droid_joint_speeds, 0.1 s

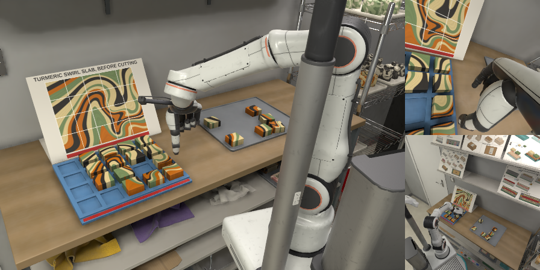R joints -44 -5 125 -59 58 72, 465 248 91, -1 0 -100, 95 -30 -1, 52, tips 22 16 177, 21 117 178, 9 62 104, -14 59 90, -31 57 82. Torso joints 461. Base. Camera -507 507 724, 80 -29 -52, -32 -95 4

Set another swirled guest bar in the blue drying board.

[0.71, -0.42, 0.37, 0.61, -0.92, -1.11, 0.61, 0.000, 0.000, 0.000, 0.000, 0.000, 0.000, 0.000, 0.000, 0.000, 0.000, 0.000, 0.000, 0.000, 0.000, 0.000, 0.000, 0.000, 0.000, 0.00]
